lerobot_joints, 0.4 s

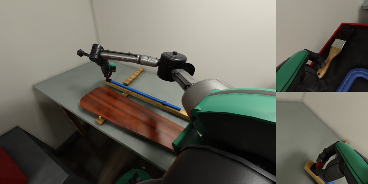R joints 94 38 -88 79 47 -87 94, 655 -261 85, 8 1 -100, 62 -78 4, 11, tips 15 31 124, 24 56 126, 6 58 125, -10 43 56, -22 41 51. L joints 92 76 -72 66 91 -64 -12, 560 575 161, 0 -1 -100, -100 -1 0, 37, tips 15 -21 125, 24 -72 126, 7 -73 125, -10 -40 66, -22 -39 59. Torso joints 240. Base. Head -39 36. Camera 123 -55 438, 54 -51 -67, -63 -77 8
{"right_j1.pos": 93.5, "right_j2.pos": 38.3, "right_j3.pos": -88.1, "right_j4.pos": 78.6, "right_j5.pos": 47.5, "right_j6.pos": -87.3, "right_j7.pos": 94.4, "right_grip.pos": 11, "right_thumb_x.pos": 15.2, "right_thumb_y.pos": 31.0, "right_thumb_z.pos": 124.2, "right_index_x.pos": 24.3, "right_index_y.pos": 56.2, "right_index_z.pos": 125.5, "right_middle_x.pos": 6.2, "right_middle_y.pos": 57.7, "right_middle_z.pos": 125.5, "right_ring_x.pos": -10.2, "right_ring_y.pos": 42.8, "right_ring_z.pos": 55.7, "right_little_x.pos": -22.0, "right_little_y.pos": 41.5, "right_little_z.pos": 51.1, "left_j1.pos": 92.2, "left_j2.pos": 76.2, "left_j3.pos": -72.5, "left_j4.pos": 65.7, "left_j5.pos": 91.1, "left_j6.pos": -64.4, "left_j7.pos": -11.6, "left_grip.pos": 38, "left_thumb_x.pos": 15.4, "left_thumb_y.pos": -20.7, "left_thumb_z.pos": 124.8, "left_index_x.pos": 24.2, "left_index_y.pos": -72.5, "left_index_z.pos": 125.7, "left_middle_x.pos": 6.7, "left_middle_y.pos": -72.6, "left_middle_z.pos": 125.2, "left_ring_x.pos": -10.1, "left_ring_y.pos": -40.4, "left_ring_z.pos": 65.7, "left_little_x.pos": -21.5, "left_little_y.pos": -38.8, "left_little_z.pos": 59.3, "t1.pos": 239.7, "forward.pos": 0.0, "left.pos": 0.0, "turn_left.pos": 0.0, "pan.pos": -39.5, "tilt.pos": 36.3}

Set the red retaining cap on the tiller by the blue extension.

{"right_j1.pos": 92.7, "right_j2.pos": 38.3, "right_j3.pos": -88.3, "right_j4.pos": 77.9, "right_j5.pos": 47.1, "right_j6.pos": -86.4, "right_j7.pos": 94.4, "right_grip.pos": 0, "right_thumb_x.pos": 16.9, "right_thumb_y.pos": 42.5, "right_thumb_z.pos": 121.2, "right_index_x.pos": 22.4, "right_index_y.pos": 49.7, "right_index_z.pos": 123.7, "right_middle_x.pos": 6.0, "right_middle_y.pos": 52.3, "right_middle_z.pos": 123.5, "right_ring_x.pos": -10.7, "right_ring_y.pos": 42.4, "right_ring_z.pos": 56.0, "right_little_x.pos": -21.3, "right_little_y.pos": 40.6, "right_little_z.pos": 52.0, "left_j1.pos": 92.3, "left_j2.pos": 75.9, "left_j3.pos": -72.5, "left_j4.pos": 65.5, "left_j5.pos": 90.9, "left_j6.pos": -64.5, "left_j7.pos": -11.5, "left_grip.pos": 39, "left_thumb_x.pos": 15.5, "left_thumb_y.pos": -20.1, "left_thumb_z.pos": 124.7, "left_index_x.pos": 24.1, "left_index_y.pos": -72.5, "left_index_z.pos": 125.7, "left_middle_x.pos": 6.6, "left_middle_y.pos": -73.1, "left_middle_z.pos": 125.1, "left_ring_x.pos": -10.1, "left_ring_y.pos": -40.3, "left_ring_z.pos": 65.6, "left_little_x.pos": -21.2, "left_little_y.pos": -38.9, "left_little_z.pos": 59.3, "t1.pos": 239.4, "forward.pos": -0.1, "left.pos": 0.0, "turn_left.pos": 0.0, "pan.pos": -39.4, "tilt.pos": 36.3}
